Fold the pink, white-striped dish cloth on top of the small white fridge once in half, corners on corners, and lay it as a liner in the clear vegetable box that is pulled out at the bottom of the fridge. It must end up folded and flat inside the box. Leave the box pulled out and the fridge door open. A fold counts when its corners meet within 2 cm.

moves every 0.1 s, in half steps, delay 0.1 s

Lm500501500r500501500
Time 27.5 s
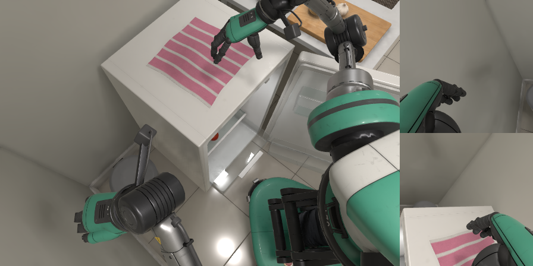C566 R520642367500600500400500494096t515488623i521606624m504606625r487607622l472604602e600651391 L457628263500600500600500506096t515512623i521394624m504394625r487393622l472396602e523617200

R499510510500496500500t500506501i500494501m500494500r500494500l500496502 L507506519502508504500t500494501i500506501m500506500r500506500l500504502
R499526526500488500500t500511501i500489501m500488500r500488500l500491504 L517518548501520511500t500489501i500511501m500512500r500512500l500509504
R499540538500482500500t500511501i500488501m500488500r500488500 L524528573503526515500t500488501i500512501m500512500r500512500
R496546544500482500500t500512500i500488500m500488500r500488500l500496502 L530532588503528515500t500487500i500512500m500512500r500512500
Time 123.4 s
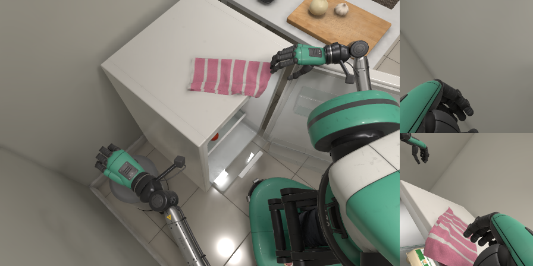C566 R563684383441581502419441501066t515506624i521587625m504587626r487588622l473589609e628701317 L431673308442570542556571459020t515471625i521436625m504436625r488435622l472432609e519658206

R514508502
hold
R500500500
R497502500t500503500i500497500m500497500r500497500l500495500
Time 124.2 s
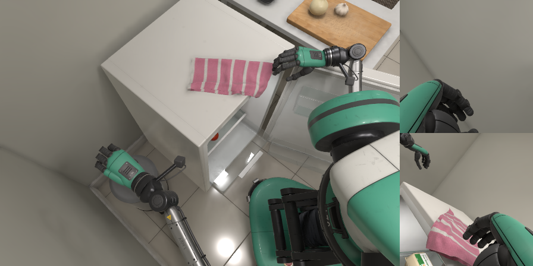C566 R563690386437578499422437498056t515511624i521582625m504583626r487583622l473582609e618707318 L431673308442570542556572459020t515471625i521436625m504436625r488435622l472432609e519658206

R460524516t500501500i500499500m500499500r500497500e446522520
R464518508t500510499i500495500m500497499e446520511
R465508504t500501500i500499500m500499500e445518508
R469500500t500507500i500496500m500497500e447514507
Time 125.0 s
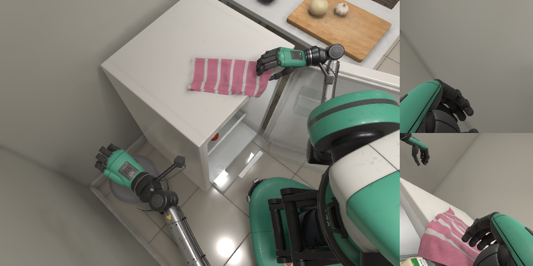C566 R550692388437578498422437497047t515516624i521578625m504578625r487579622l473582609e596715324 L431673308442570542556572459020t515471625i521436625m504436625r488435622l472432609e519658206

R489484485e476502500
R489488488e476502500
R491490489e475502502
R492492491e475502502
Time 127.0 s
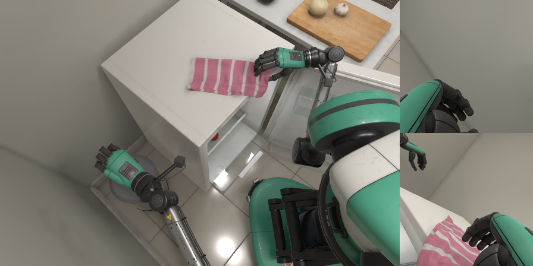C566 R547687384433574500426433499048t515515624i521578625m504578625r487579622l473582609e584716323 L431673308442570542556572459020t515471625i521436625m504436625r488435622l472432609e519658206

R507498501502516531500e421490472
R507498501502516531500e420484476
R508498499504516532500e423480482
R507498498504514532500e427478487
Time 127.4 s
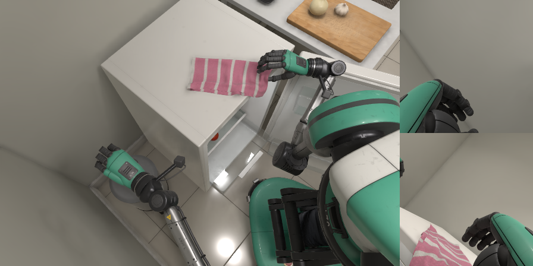C566 R548686385418556510444417506048t515515624i521578625m504578625r487579622l473582609e567714317 L431673308442570542556572459020t515471625i521436625m504436625r488435622l472432609e519658206

R504498498503512527500e433476495
R500498500503510518500e448478500
R496498502502506513500e462482502
R493498502e472486505
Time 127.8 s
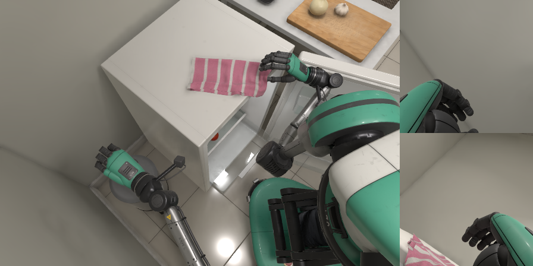C566 R548686385410540519461408508048t515515624i521578625m504578625r487579622l473582609e553709315 L431673308442570542556572459020t515471625i521436625m504436625r488435622l472432609e519658206

R492498501e478488507
R492498501500500500500e485492505
R492498501e487494502
R493500502
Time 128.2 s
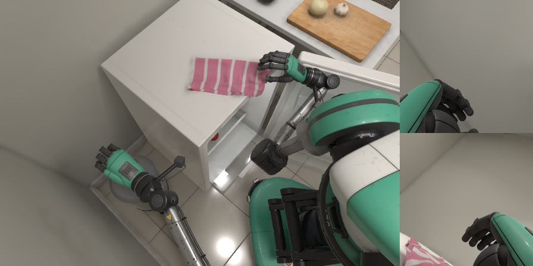C566 R547685385410538519463408508048t515515624i521578625m504578625r487579622l473582609e548706317 L431673308442570542556571459020t515471625i521436625m504436625r488435622l472432609e519658206

R494500500
hold
hold
hold
R518498497
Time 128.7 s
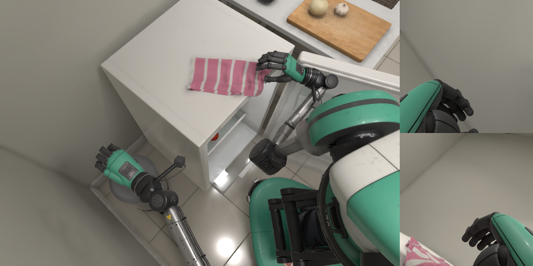C566 R546685385410538519462408508048t515515624i521578625m504578625r487579622l473582609e547706316 L431673308442570542556572459020t515471625i521436625m504436625r488435622l472432609e519658206

R535498496500502497500t500497500i500503500m500503500r500502500l500502500e527516505
R542498494498502496500t500492500i500509500m500508500r500508500l500508500e534520503
R538500493498500496500t500487500i500514500m500513500r500513500l500509499e534516503
R528506495498500490500t500486500i500514500m500514500r500514500l500509498e533514499
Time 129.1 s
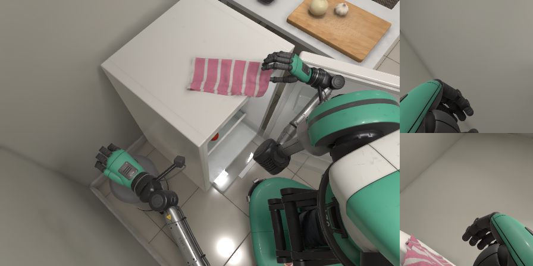C566 R551685384410540520461408509055t515512624i521582625m504582625r487582622l472585609e552708317 L431673308442570542556571459020t515471625i521436625m504436625r488435622l472432609e519658206

R517516499497502482500m500509500e531512495
R508522499496502480500
R503526500496502483500
R497530500496500489500l500501500
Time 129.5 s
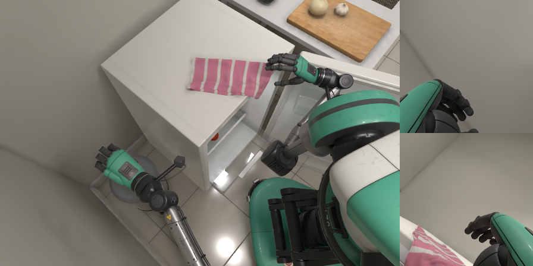C566 R556689384416550519451413511082t515498624i521595625m504595625r487596622l472594607e558711316 L431673308442570542556572459020t515471625i521436625m504436625r488435622l472432609e519658206

R489532501
R482532503l500502499e484494489
R477526502e475490492
R473518503e474488494
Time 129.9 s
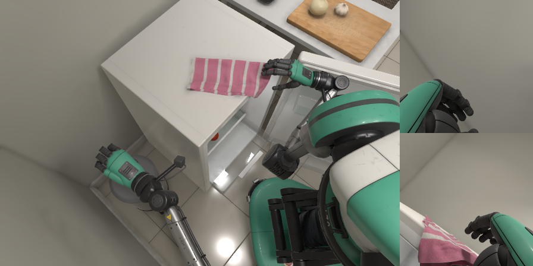C566 R554696384418554518447416512082t515498624i521595625m504595625r487596622l472595607e557710314 L431673308442570542556572459020t515471625i521436625m504436625r488435622l472432609e519658206

R472508502e475488495
R475504502e477488496
R479502503e481490497
R487500502e489494498
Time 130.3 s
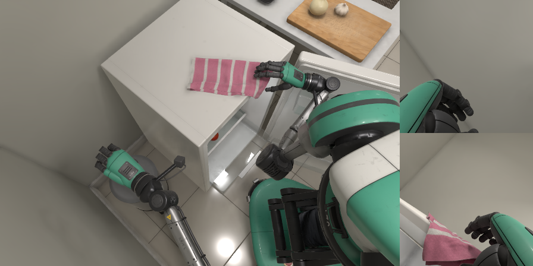C566 R548698385418554518447416512082t515498624i521595625m504595625r487596622l473593608e552708312 L431673308442570542556572459020t515471625i521436625m504436625r488435622l472432609e519658206

Re496498499
hold
hold
hold
R498508499
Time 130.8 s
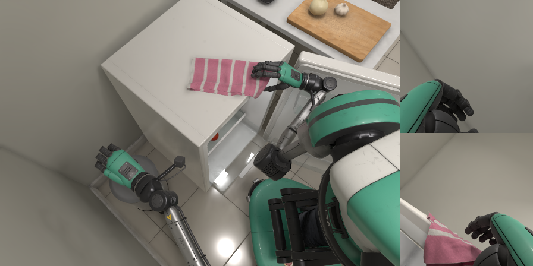C566 R546698385418554519447416512082t515498624i521595625m504595625r487596622l473593608e551707312 L431673308442570542556572459020t515471625i521436625m504436625r488435622l472432609e519658206

R498516499
R498518499
R500512500
R503508500
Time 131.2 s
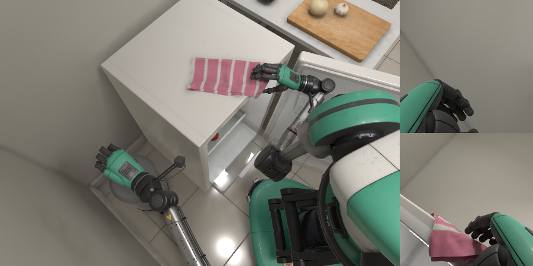C566 R546701385418554518447416512082t515498624i521595625m504595625r487596622l473593608e551707311 L431673308442570542556571459020t515471625i521436625m504436625r488435622l472432609e519658206

R508504499
R514502499
R518500497
R518498497
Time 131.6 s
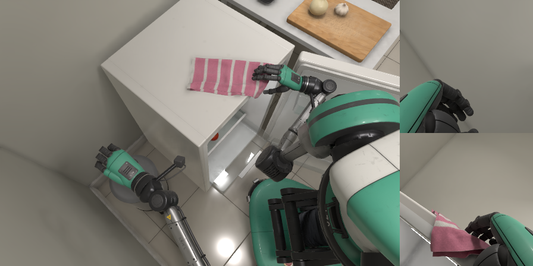C566 R548702385418554519447416513082t515498624i521595625m504595625r487596622l473593608e552708311 L431673308442570542556572459020t515471625i521436625m504436625r488435622l472432609e519658206

R517498499e516508500
R514500499e515508497
R510500498
hold
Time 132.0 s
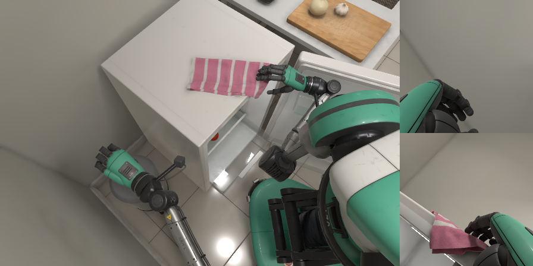C566 R551702384418554519447416512082t515498624i521595625m504595625r487596622l473593608e555709312 L431673308442570542556572459020t515471625i521436625m504436625r488435622l472432609e519658206

hold
hold
R496492502
R490486502
R482488503e482492503
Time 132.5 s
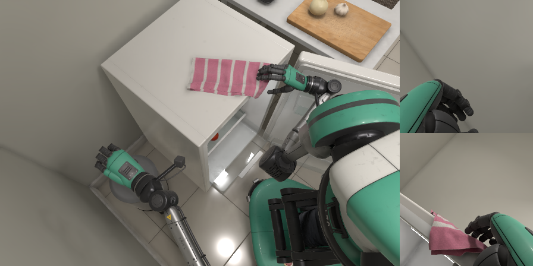C566 R551701384418554519447416512082t515498624i521595625m504595625r487596622l473593608e555709312 L431673308442570542556572459020t515471625i521436625m504436625r488435622l472432609e519658206

R475492502e473488501
R476500500e477490496
R483508498e485492493
R493512499e492496493
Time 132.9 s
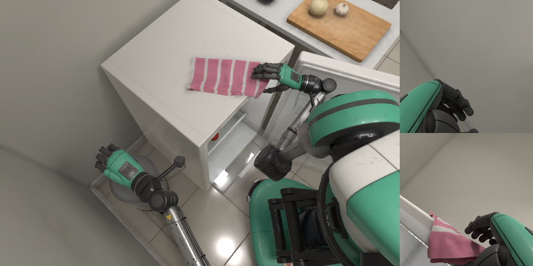C566 R546701384418554519447416512082t515498624i521595625m504595625r487596622l473593608e551707312 L431674308442570542556571459020t515471625i521436625m504436625r488435622l472432609e519658206

R500514500e498498496
R503512500
R504506498
R510502498501500498500
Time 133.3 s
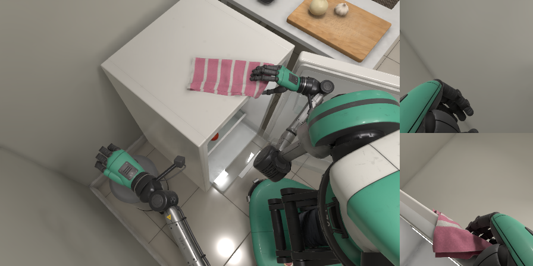C566 R546703384418554519448416512083t515498624i521596625m504596625r487596622l473593608e550707311 L431673308442570542556572459020t515471625i521436625m504436625r488435622l472432609e519658206

R515502497
R517500499i500499500e517510499
R518500500i500498500e520510498
R517500499m500498500e517508499
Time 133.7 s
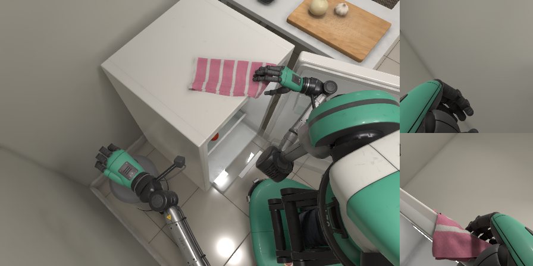C566 R549703384418554519447416512084t515498624i521596625m504597625r487596622l473593608e552708311 L431673308442570542556571459020t515471625i521436625m504436625r488435622l472432609e519658206

R515500497e511506499
R510500498e508504499
R506500500i500498501m500498500
hold
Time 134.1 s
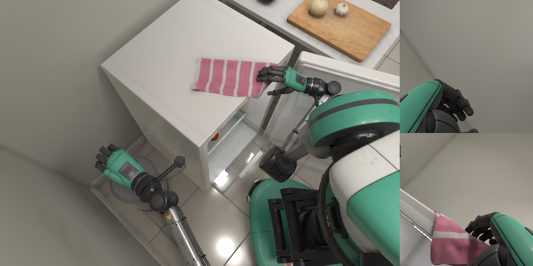C566 R552703384418554519447416512083t515498624i521596625m504596625r487596622l473593608e555709311 L431673308442570542556572459020t515471625i521436625m504436625r488435622l472432609e519658206

hold
Ri500497500m501497500
hold
hold
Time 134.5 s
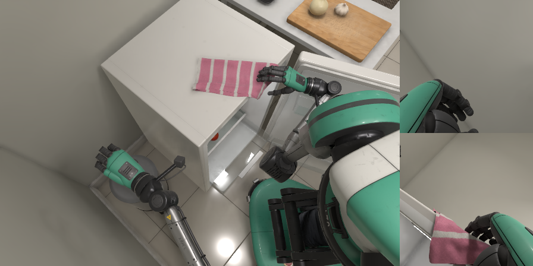C566 R552703384418554519447416512083t515498624i521596625m504596625r487596622l473593608e555709311 L431673308442570542556572459020t515471625i521436625m504436625r488435622l472432609e519658206

hold
hold
Rm499498500
hold
hold
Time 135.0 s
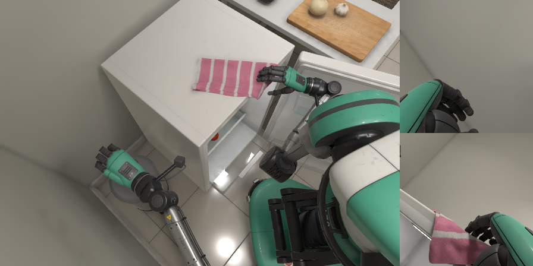C566 R552703384418554519447416512083t515498624i521595625m504596625r487596622l473593608e555709311 L431673308442570542556572459020t515471625i521436625m504436625r488435622l472432609e519658206

Rm500497500
R500498500500500503500
R503492500501500508500i500497501
R502488501502500513500t500502500i500498500m500499500r500495500l499500500
R498492506503500515500t500510501i500496500m500498500r500493500l500497501
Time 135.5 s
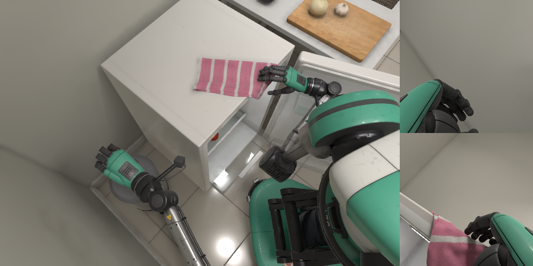C566 R552702384416551519451414511080t515498624i521593626m504593625r487596622l473593608e555709311 L431673308442570542556571459020t515471625i521436625m504436625r488435622l472432609e519658206

R495498509503500515500t500503500i500500499r500499500l500501500
R491502511504500514500t500506500i500498500m500498500r500497500l499500500
R487502512504500511500t500498500i500501500r500501500l499504499e484494510
R482500511502500507500e480492512
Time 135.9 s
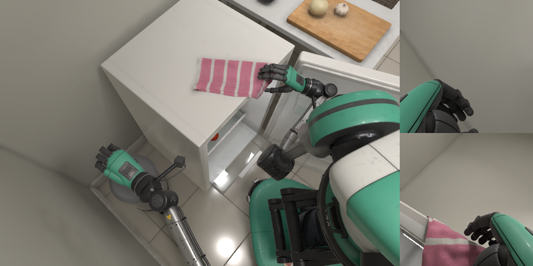C566 R550702386411541520460409509071t515505624i521591625m504591625r487591622l473590609e553709313 L431673308442570542556572459020t515471625i521436625m504436625r488435622l472432609e519658206

R482498511e482492508
R484496510502500501500e485494508
R489494507e488494505
R495490503
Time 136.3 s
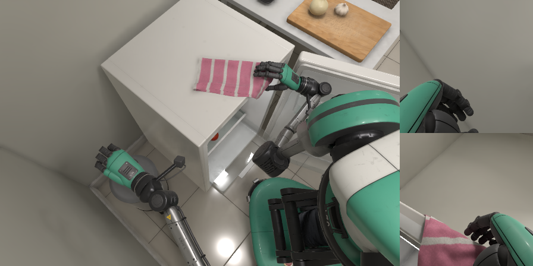C566 R547701388410538521462408508074t515502625i521592625m504591625r487592622l472592608e550707315 L431673308442570542556572459020t515471625i521436625m504436625r488435622l472432609e519658206

R499490502
R500494500i500499500
hold
hold
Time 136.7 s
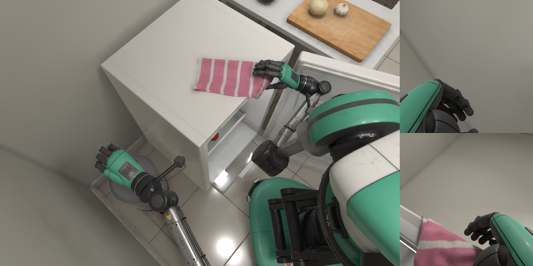C566 R546699388410538521462408508074t515502625i521591625m504591625r487592622l472592608e549707315 L431673308442570542556572459020t515471625i521436625m504436625r488435622l472432609e519658206

R500500500
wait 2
R503498497i500501500m500501500r500501500l500502499
R508496494t500502500i500497500m500497500r500498500l500499501
R511494491t500503500i500498500m500499500r500494500l500496501
R512494489t501516500i500491500m500495500r500494500l500496501
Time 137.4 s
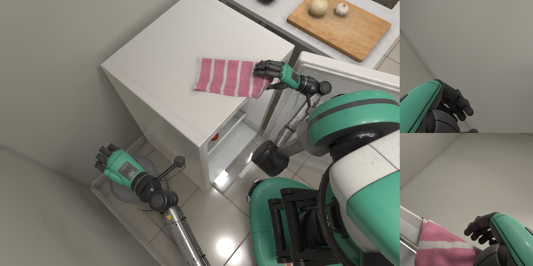C566 R547699388410538521462408508074t515502625i521591625m504591625r487592622l473592608e549707315 L431673308442570542556571459020t515471625i521436625m504436625r488435622l472432609e519658206

R515492489499500502500t500503500i500496500m500496500r500497500e512506492
R516488490t500502500i500495500m500495500r500496500l500497500e516508490
R516484490t500500499i500499500m500499500r500495500l500496500
R515480489t500512499i500494500m500498500r500495500l500495500
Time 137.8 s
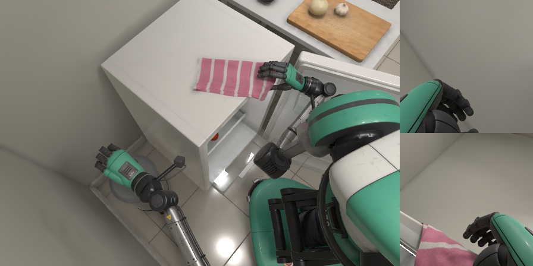C566 R550697385410538521463408509061t515509625i521584625m504586625r487586622l473587609e551708314 L431673308442570542556571459020t515471625i521436625m504436625r488435622l472432609e519658206

R513478490t499500500i500498500m500498500r500498500l500499500
R514474493t500503500i500495500m500495500r500495500l500496500
R511474496t500502500i500496500m500495500l500496500
R507476498i500495500m500495500r500495500l500496500
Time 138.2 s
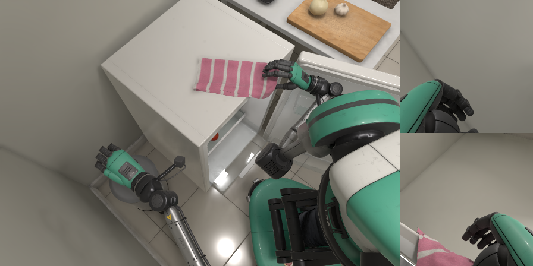C566 R553693383410538521463408509053t515513624i521580625m504583625r487580622l473582609e552708314 L431673308442570542556572459020t515471625i521436625m504436625r488435622l472432609e519658206

R503480500t500504500i500496500m500495500r500497500l500497500
R500486500i500498500m500495500
R500492500t500510498i500494499m500498499r500495500l500495500
Rt500501500i501500500m500498500r500499500l500499500
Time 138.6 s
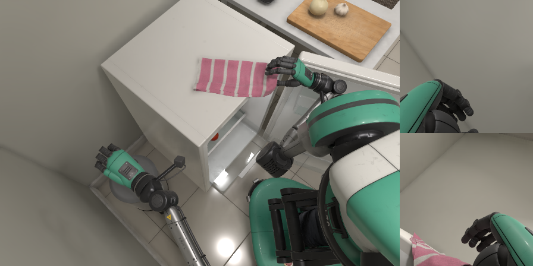C566 R553689383410538521463408509042t515518624i521574625m504576625r487575622l473578609e553709315 L431673308442570542556572459020t515471625i521436625m504436625r488435622l472432609e519658206

Ri500501500r500501500
hold
hold
hold
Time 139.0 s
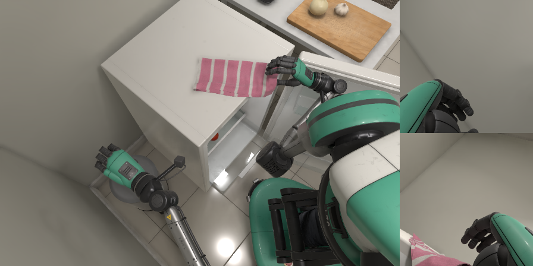C566 R553688383410538521463408509039t515520624i521574625m504574625r487575622l473576609e553709315 L431673308442570542556572459020t515471625i521436625m504436625r488435622l472432609e519658206

hold
R503502500t500505500i500495500m500495500r500494500l500496500
R503504500
R503506500t500505500i500495500m500495500r500494500l500496500
R501506498t500504500i500495500m500495500r500494500l500495500
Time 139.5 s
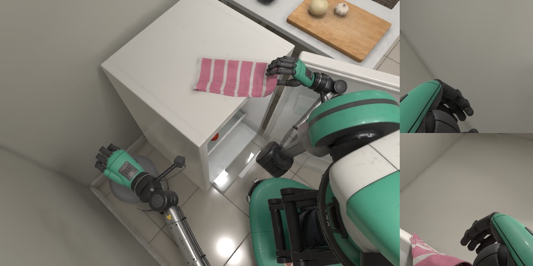C566 R554689383410538521463408509031t515524624i521570625m504570625r487570622l473573609e553709315 L431673308442570542556572459020t515471625i521436625m504436625r488435622l472432609e519658206

R503504497t500504500i500495500m500495500r500494500l500495500
R504504498t500504500i500495500m500495500r500494500l500495500
R503504500t500504500i500495500m500495500r500494500l500495500
R503504500t500504500i500495500m500495500r500494500l500495500
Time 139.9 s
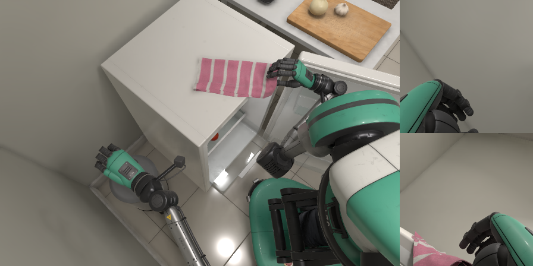C566 R554690383410538521463408509021t515528624i521564625m504564625r487563622l472567609e553709314 L431673308442570542556572459020t515471625i521436625m504436625r488435622l472432609e519658206

R503504500t500504500i500495500m500495500r500494500l500494500
R503506500t500505500i500495500m500495500r500494500l500494500
R503506500t500505500i500495500m500495500r500494500l500494500
R503504500t500505500i500495500m500495500r500494499l500494500
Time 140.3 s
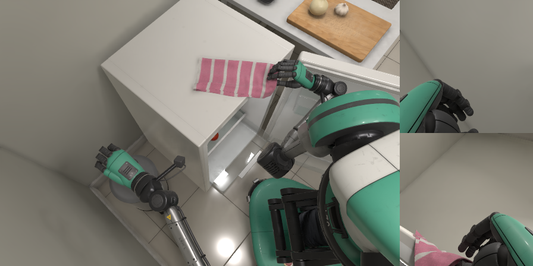C566 R555691383410538521463408509009t515533624i521557626m504557625r487555622l472559609e554709314 L431673308442570542556572459020t515471625i521436625m504436625r488435622l472432609e519658206

Rt500505500i500494500m500495500r500494499l500494500
Rt500505500i500494500m500495500r500495500l500494500
Rt500505500i500494499m500495500l501494500
R500498500t500506500i500494499m500494500
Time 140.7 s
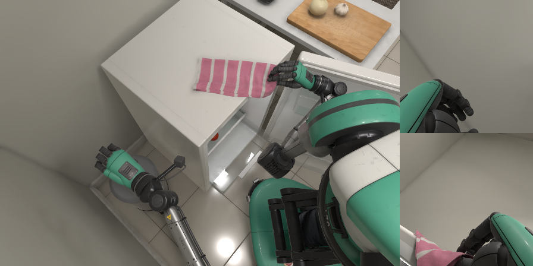C566 R555692383410538521463408509000t515537625i521552626m504552626r487548622l472552610e554709314 L431673308442570542556572459020t515471625i521436625m504436625r488435622l472432609e519658206

R500494500t500508499m500495499
R497488500500500497500t501521492i499488495m500494496
R493480502498500493500t504537482i497479491m501490494
R489472501498498490500t507548470i496472485m502486491
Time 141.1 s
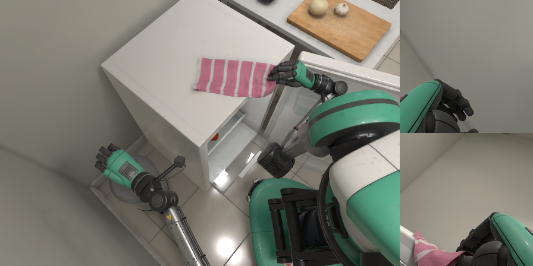C566 R555690383411540521461408509000t515539626i522552626m503549626r487547622l473549610e554709314 L431673308442570542556572459020t515471625i521436625m504436625r488435622l472432609e519658206

R487468502499496489500m502487492
R487468502499498489500e498502517
R493480502498500493500e497500513
hold
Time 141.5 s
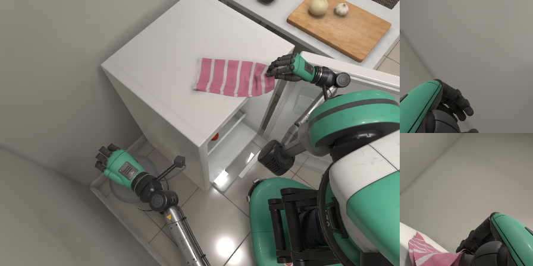C566 R552684383414547519454412509000t515541625i522552626m503548625r487547622l473549610e555710317 L431673308442570542556572459020t515471625i521436625m504436625r488435622l472432609e519658206

hold
hold
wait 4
R490474502498494490500
R482450506497490482500
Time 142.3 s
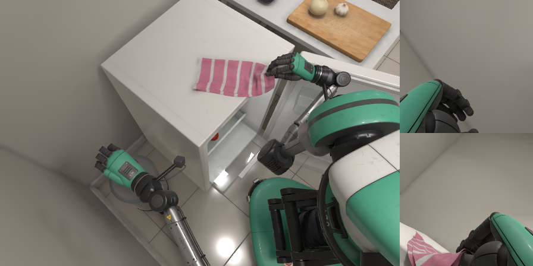C566 R552684383414547518454412510000t515542625i522552626m503548625r487547622l473549610e554710317 L431673308442570542556572459020t515471625i521436625m504436625r488435622l472432609e519658206

R479438506495486478500e558518547
R476432506495486475500t507544472e587522556
R475428505497486473500e602516574
R471426504497486473500e606502591
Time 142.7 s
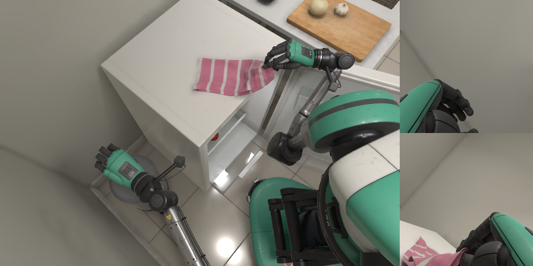C566 R548672384422562509439421507000t515542625i522552626m503548625r487547622l473549610e566713328 L431673308442570542556572459020t515471625i521436625m504436625r488435622l472432609e519658206

R466426503497490476500e593482601
R465424501497494479500e558464605
R462424502496498483500
R456424502498502487500
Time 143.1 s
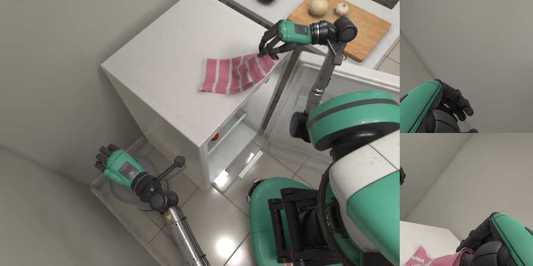C566 R541657384435576501424435503000t515542624i522552626m503548625r487547622l473549610e585710349 L431673308442570542556572459020t515471625i521436625m504436625r488435622l472432609e519658206

R451420502497506492500
R446416504497510495500
R445416503497512495500
R445418500497514495500
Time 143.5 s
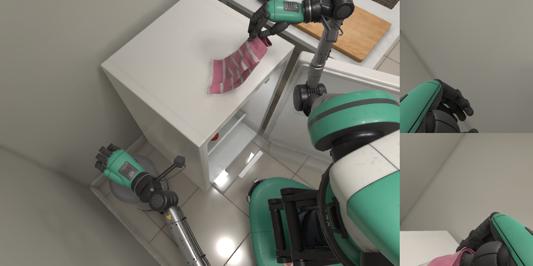C566 R531640385442581501419442508000t515542624i522552626m503548625r487547622l473549610e586696370 L431673308442570542556572459020t515471625i521436625m504436625r488435622l472432609e519658206

R447424491497514495500
R450430481497514495500
R459442468495512493500
R468454454493512489500
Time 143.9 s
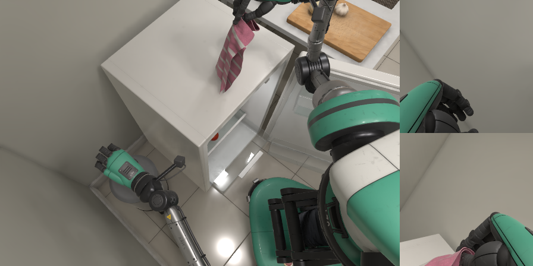C566 R519623383447584504417447518000t515542624i522553626m503548625r487547622l473549610e584677385 L431673308442570542556572459020t515471625i521436625m504436625r488435622l472432609e519658206

R477466435493512484500
R484476418491512479500
R488486403491512477500
R493494397490510475500
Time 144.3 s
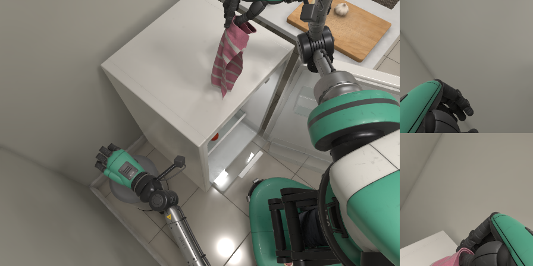C566 R514616370458590504413458528000t515542624i522553626m503548625r487547622l473549610e581657392 L431673308442570542556572459020t515471625i521436625m504436625r488435622l472432609e519658206

R498500395488510474500
R499502397488510474500
R499504397487510475500
R501506401487510475500
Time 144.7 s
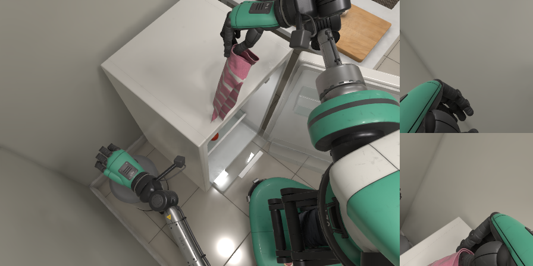C566 R514616347476597500410478537000t515543624i522553627m503548625r487547622l473549610e576634393 L431673308442570542556572459020t515471625i521436625m504436625r488435622l472432609e519658206

R500506413487508478500e471420472
R499504431489506482500
R500500460
R500498487497500497500
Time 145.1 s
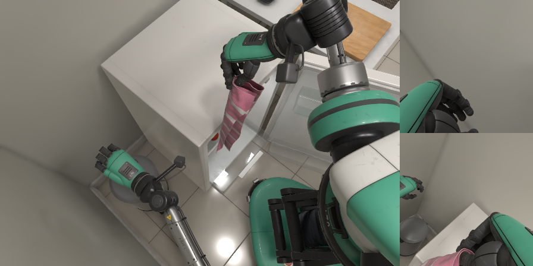C566 R514618328492599493410496544000t516543624i522553627m503548625r487547622l473549610e571615387 L431673308442570542556571459020t515471625i521436625m504436625r488435622l472432609e519658206

hold
hold
hold
hold
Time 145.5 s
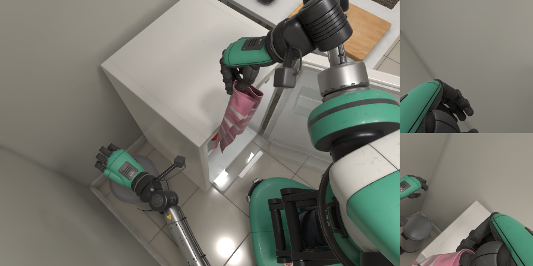C566 R514618326493599492410497544000t516543624i522554627m503548625r487547622l473549610e570614387 L431673308442570542556572459020t515471625i521436625m504436625r488435622l472432609e519658206

hold
hold
hold
hold
